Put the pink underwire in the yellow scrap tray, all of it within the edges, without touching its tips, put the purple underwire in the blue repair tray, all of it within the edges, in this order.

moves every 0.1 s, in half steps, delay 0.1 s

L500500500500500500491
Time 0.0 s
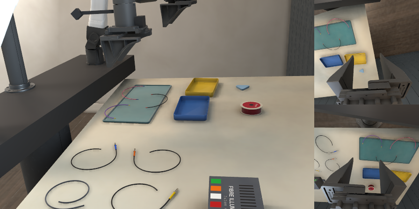C521 R466555474501600500529500596075 L506544553500600501530499595075

R505500493500502500500 L495502496498506499500
R513498482501506498500 L487506490497514497491
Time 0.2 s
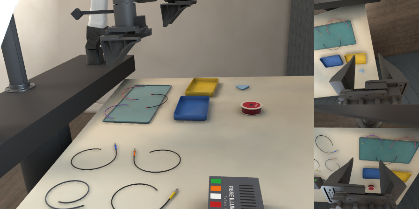C521 R466555474501600500529500596075 L506544553500600500531499595066

R518498475501510498500 L478512481495524496500
R520498470500512500500 L468516473495534496491
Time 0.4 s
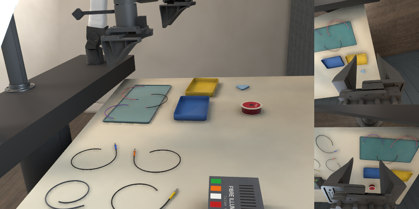C521 R468555473501600500531500595075 L504546552501600500536500593058

R518498473500510500500 L461522465493542497500
R516498479500508500500 L450530460493548497492
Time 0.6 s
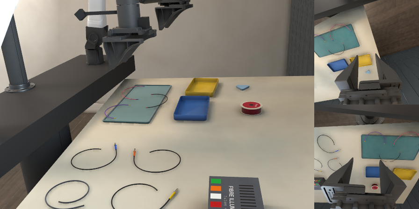C521 R470556470501600500535500594075 L501548549502600498547501588049

R510498487 L447534457492552499500
L447538457492554499491
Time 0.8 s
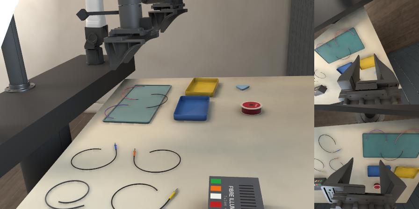C521 R471556468501600500537500593075 L496551545502600495561503579041

L447540457490554498500
L444542458491554500492
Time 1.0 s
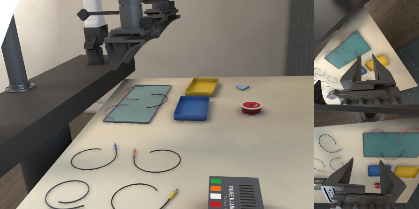C521 R471556468501600500537500593075 L491555541500600493574505567032

L444540458491552500500
L447540461491552500491
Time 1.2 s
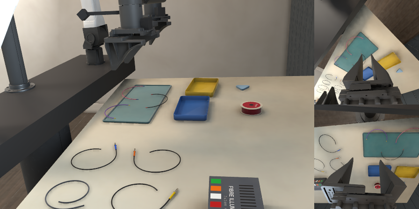C521 R471556468501600500537500593075 L485559537498599490585507552024

L446540463492554503500
L446542463492554503500
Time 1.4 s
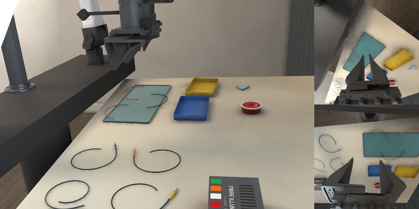C521 R471556468501600500537500593075 L480563533496599488593508536015

L445550462493554506500
L446558465495550507500
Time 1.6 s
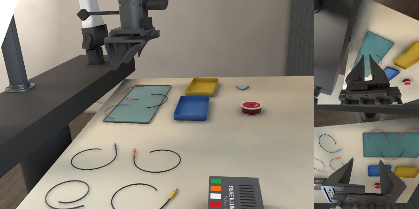C521 R471556468501600500537500593075 L475567529492599487598510519015

L452556470497546507500
L456554476499540508500
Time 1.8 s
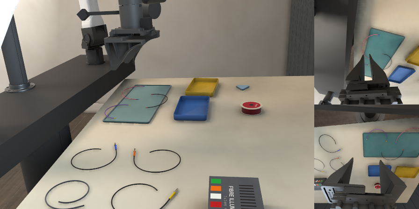C521 R471556468501600500537500593075 L470572526488598487599512502015

L464550482499532506500
L471548487499526506500
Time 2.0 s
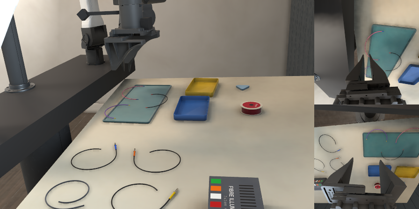C521 R471556468501600500537500593075 L467577523485598488598514490015

L482542492498518504500
L490534498
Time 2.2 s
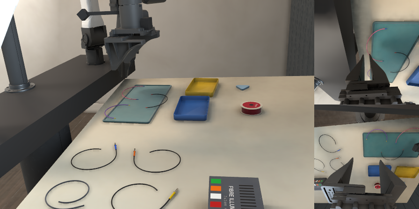C521 R471556468501600500537500593075 L465582522482598489597515482015

L495524502
L495514502
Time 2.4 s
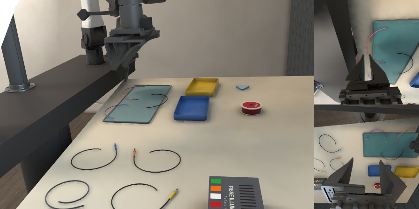C521 R471556468501600500537500593075 L464584522483598489597515481015

hold
hold
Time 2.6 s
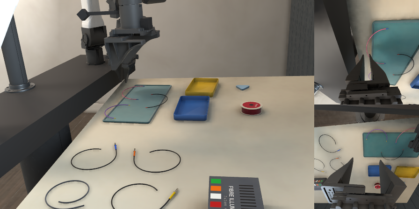C521 R471556468501600500537500593075 L464585522483598489597515480015

L495506502
L491518500501500503500
L489532500500500504500
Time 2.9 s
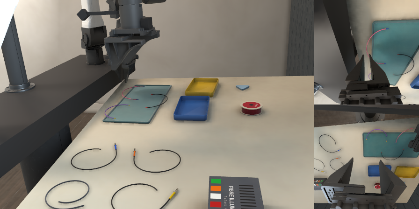C521 R471556468501600500537500593075 L464585522483598489597515480015

L487538499
L488538497500500504500
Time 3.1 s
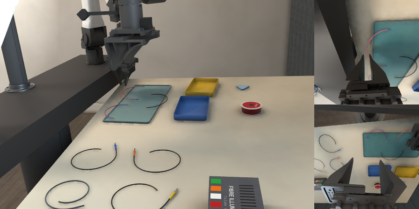C521 R471556468501600500537500593075 L463589522482598489597516481015

L492532499
L493528501
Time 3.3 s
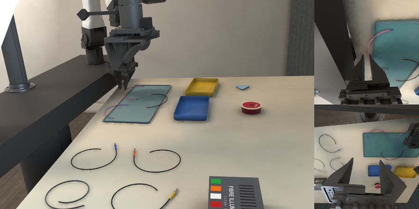C521 R471556468501600500537500593075 L463592522481597489597517480015

L495522502499500502500
L495516502
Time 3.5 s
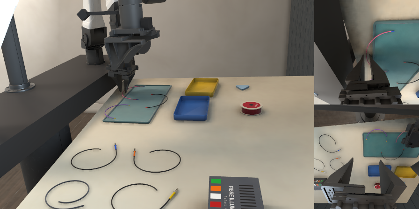C521 R471556468501600500537500593075 L463594522481598488597516481015

L495514502
L495514502499500502497
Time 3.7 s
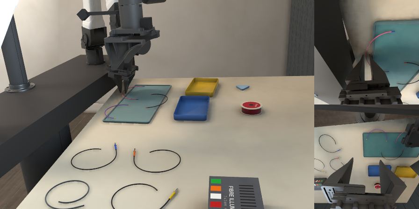C521 R471556468501600500537500593075 L463594522481598488597516481015

hold
L492512503501500503497
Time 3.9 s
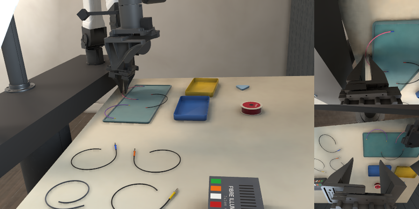C521 R471556468501600500537500593075 L463594522482598488597516481012

hold
L491512505500500504497
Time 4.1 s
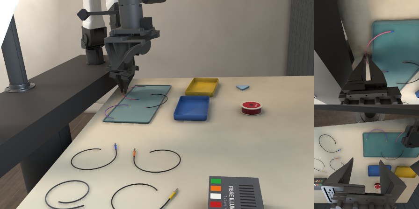C521 R471556468501600500537500593075 L463594521482598488597515480008

hold
hold
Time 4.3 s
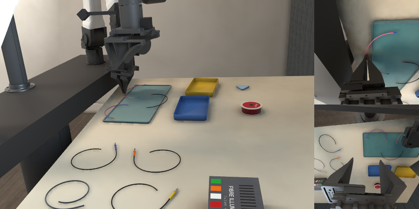C521 R471556468501600500537500593075 L464595521483598488597515481002

hold
L498488499499500502500
L511466494498500499500
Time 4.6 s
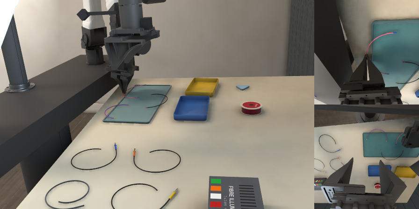C521 R471556468501600500537500593075 L464595521483598488597515480002

L532446492496502498500
L556440492496504498500
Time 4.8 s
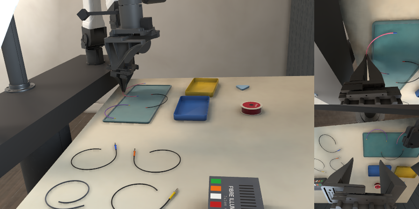C521 R471556468501600500537500593075 L464592522482598489597516481002

L580446496498506499500
L598456500501506503500
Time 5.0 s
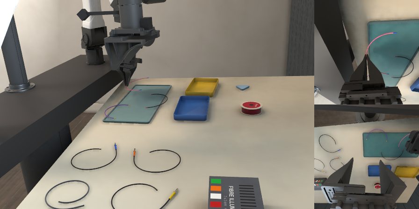C521 R471556468501600500537500593075 L469587522482598489597516479002

L613468506505508504500
L622476510505508504500
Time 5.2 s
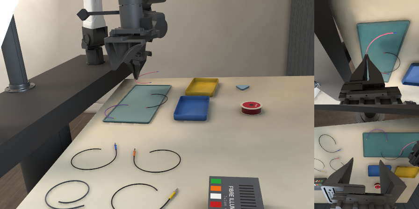C521 R471556468501600500537500593075 L478582521482598489596516477002

L624484511505508504500
L623490509504508506500
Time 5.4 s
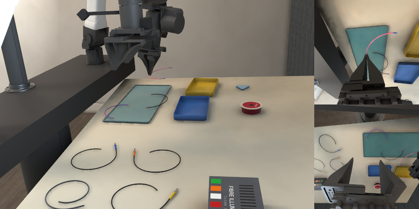C521 R471556468501600500537500593075 L490579522480598490595517474002

L616498510505508504500
L606506512505508504500
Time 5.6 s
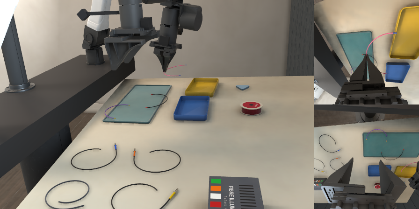C521 R471556468501600500537500593075 L503578522479597492594518472002

L587518512503506503500
L566528509503504503500
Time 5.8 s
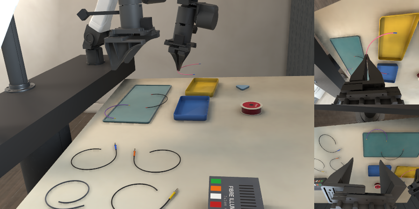C521 R471556468501600500537500593075 L514578523478597493593519469002

L536534507503504503500
L515534506
